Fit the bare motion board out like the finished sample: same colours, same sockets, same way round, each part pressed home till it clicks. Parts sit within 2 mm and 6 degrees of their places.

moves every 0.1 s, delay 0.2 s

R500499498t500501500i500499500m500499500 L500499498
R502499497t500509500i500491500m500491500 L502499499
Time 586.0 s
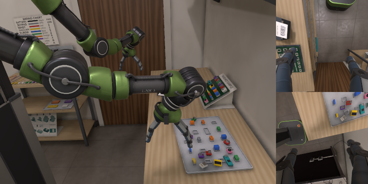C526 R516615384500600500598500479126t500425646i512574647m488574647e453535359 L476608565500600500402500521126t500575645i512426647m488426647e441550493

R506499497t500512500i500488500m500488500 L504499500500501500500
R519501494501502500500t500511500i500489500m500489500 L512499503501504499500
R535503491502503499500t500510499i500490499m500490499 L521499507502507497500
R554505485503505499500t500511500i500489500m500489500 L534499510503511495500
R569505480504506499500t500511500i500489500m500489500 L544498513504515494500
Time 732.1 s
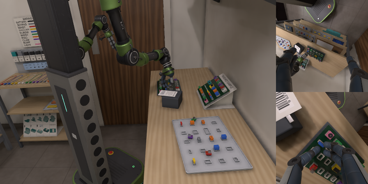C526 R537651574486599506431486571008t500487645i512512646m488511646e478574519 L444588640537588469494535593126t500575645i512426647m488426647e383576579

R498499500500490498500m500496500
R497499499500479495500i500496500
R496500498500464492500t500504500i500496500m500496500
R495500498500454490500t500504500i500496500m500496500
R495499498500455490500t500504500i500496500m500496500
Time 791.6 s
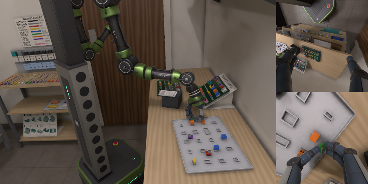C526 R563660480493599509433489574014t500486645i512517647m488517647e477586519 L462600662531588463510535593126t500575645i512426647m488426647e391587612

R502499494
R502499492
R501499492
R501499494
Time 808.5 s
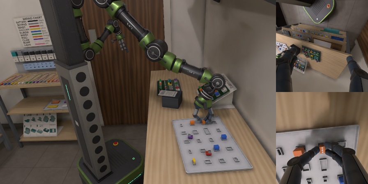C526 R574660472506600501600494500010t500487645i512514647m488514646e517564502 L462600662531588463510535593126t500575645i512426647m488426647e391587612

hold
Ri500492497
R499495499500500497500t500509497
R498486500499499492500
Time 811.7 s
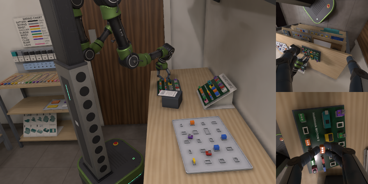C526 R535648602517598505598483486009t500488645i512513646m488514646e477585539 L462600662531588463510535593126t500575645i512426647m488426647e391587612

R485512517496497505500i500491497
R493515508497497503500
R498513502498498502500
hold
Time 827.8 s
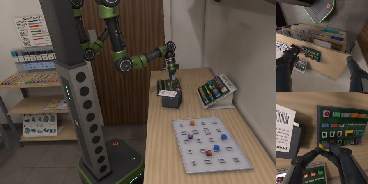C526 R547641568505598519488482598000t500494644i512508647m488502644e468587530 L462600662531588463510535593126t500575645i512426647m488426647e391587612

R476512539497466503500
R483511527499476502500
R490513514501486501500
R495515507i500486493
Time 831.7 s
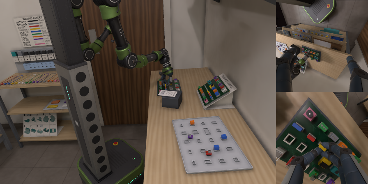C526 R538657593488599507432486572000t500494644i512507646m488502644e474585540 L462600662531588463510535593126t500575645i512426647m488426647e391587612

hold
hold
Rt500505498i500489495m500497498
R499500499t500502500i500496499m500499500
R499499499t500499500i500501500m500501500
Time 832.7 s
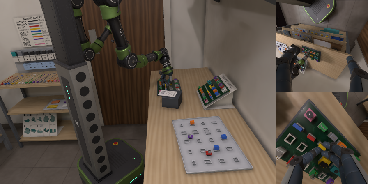C526 R538656593487599507432486572000t500490645i512511647m488505644e474585539 L462600662531588463510536593126t500575645i512426647m488426647e391587612

R500490499t500498500m500503501
Ri500500501m500504501
Rt500498501i500501501m500505502
Rt500498501
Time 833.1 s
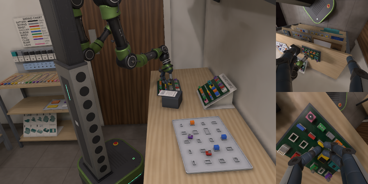C526 R538651592487599507432486572004t500489644i512512646m488508645e473586539 L462600662531588463510535593126t500575645i512426647m488426647e391587612

hold
R499499499501498499500t500503500i500496500m500497500
R498499499501490498500t500505500i500495500m500496500
R497499499500479495500i500495500
R496500498500463492500t500505500i500495500m500496500
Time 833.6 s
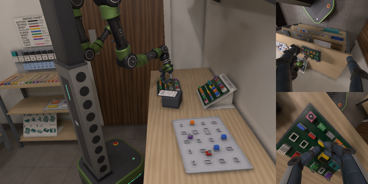C526 R538651592488599507431486571008t500487645i512512647m488511646e473586539 L462600662531588463510535593126t500575645i512426647m488426647e391587612

R496499498500453490500t500504500i500495500m500496500
R496500497500453490500t500506497i500495498m500496498
R497499498501462491500t500514493i500489495m500489495
R498502498501477494500t500522487i500482491m500483491
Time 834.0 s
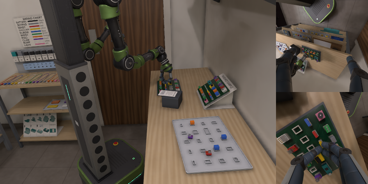C526 R537651592493600502409493542000t500493645i512506647m488507646e468587534 L462600662531588463510536593126t500575645i512426647m488426647e391587612

R499505499t500522486i500482490m500482491
R500508500t500520487
R499509500t500519488
R499509499t500518489
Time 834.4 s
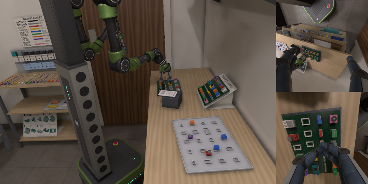C526 R537652592501600500400501508000t500499642i512502645m488502645e463587528 L462600662531588463510535593126t500575645i512426647m488426647e391587612

R498509498
R497509498i500485492
R497509498
hold
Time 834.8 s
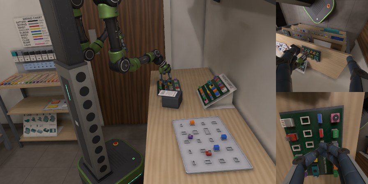C526 R537654592501600501400501508000t500500642i512501644m488501644e463587528 L462600662531588463510535593126t500575645i512426647m488426647e391587612

R499505498
R499500498
R500493498
R500487500
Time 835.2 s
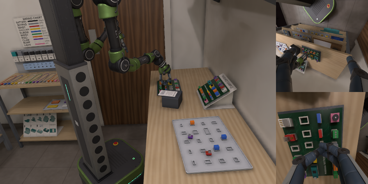C526 R537655592501600501400501508000t500500642i512501644m488501644e463587529 L462600662531588463510535593126t500575645i512426647m488426647e391587612

R500482503
R498483507
R498486510
R498492509
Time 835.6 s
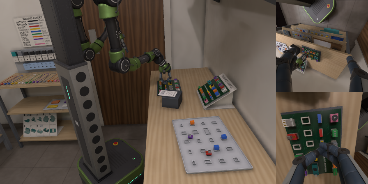C526 R537651593501600500400501508000t500500642i512501644m488501644e463587528 L462600662531588463510536593126t500575645i512426647m488426647e391587612

hold
hold
hold
hold
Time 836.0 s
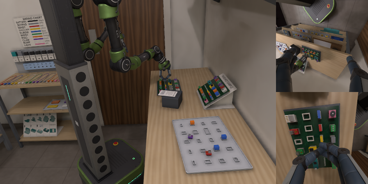C526 R537648596501600500400501508000t500500642i512501644m488501644e464587530 L462600662531588463510535593126t500575645i512426647m488426647e391587612

R499495499t500515491i500487493m500488493
R499491499t500501498i500500498m500500498
R500488499t500485502i500513501m500513501
R500489499t500480503i500518502m500518502
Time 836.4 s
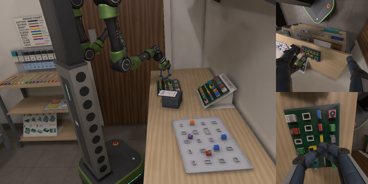C526 R537647596501600500400501508000t500500642i512502645m488502644e464587530 L462600662531588463510535593126t500575645i512426647m488426647e391587612

R500492499
Rt500489502m500510502
hold
hold
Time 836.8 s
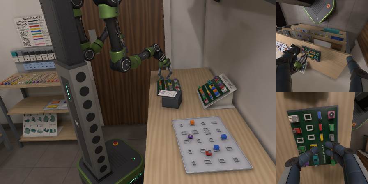C526 R537644596501600500400501508019t500482645i512518646m488518646e464587530 L462600662531588463510535593126t500575645i512426647m488426647e391587612

hold
B497497503
B489488513
B478476526
B469466537
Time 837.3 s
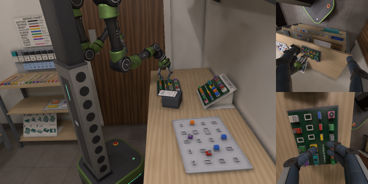C526 R537644596501600500400501508024t500479645i512520647m488520647e464587530 L462600662531588463509536593126t500575645i512426647m488426647e391587612

B465461542
B466462541
B471468535
B481479524
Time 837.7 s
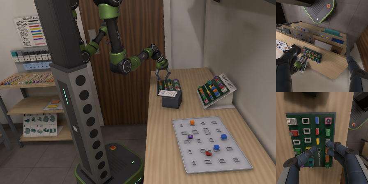C526 R532644591501600500400501498024t500479645i512520647m488520647e466587518 L451600650535588466501536593126t500575645i512426647m488426647e385587592

B492491510
hold
hold
hold
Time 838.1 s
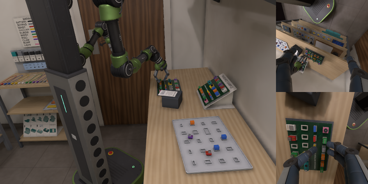C526 R529643585501600501400501491024t500479645i512520647m488520647e468587510 L444599638537588470494535594126t500575645i512426647m488426647e382587578

hold
hold
hold
hold
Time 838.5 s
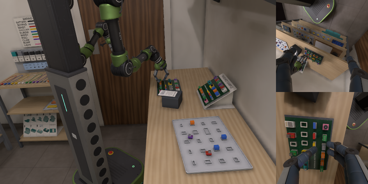C526 R529644588501600500400501491024t500479645i512520647m488520647e468587510 L444600641537588469494536593126t500575645i512426647m488426647e382587578

hold
hold
hold
hold
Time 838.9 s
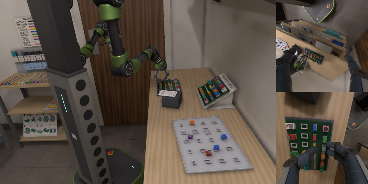C526 R529644586501600501400501491024t500479645i512520647m488520647e468587510 L444600639537588469494535593126t500575645i512426647m488426647e383587578

hold
R501499497500501500500
R503499493500502500500
R509496482500505500500
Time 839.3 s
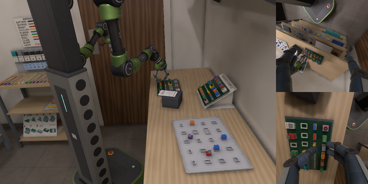C526 R529644587501600501400501491024t500479645i512520647m488520647e468587510 L444600640537588469494535593126t500575645i512426647m488426647e382587578

R515492469500509500500
R524481452500513500500
R530473438500517501500
R534472427500520501500
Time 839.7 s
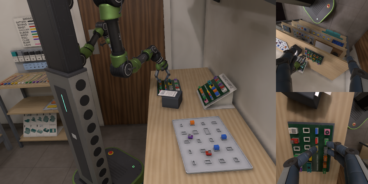C526 R532643582501600500400501496024t500479645i512520647m488520647e467587508 L444600640537588469494536593126t500575645i512426647m488426647e382587578

R534477423500522501500
R534486421499523500500
R533493420499523500500
R531499420499523501500
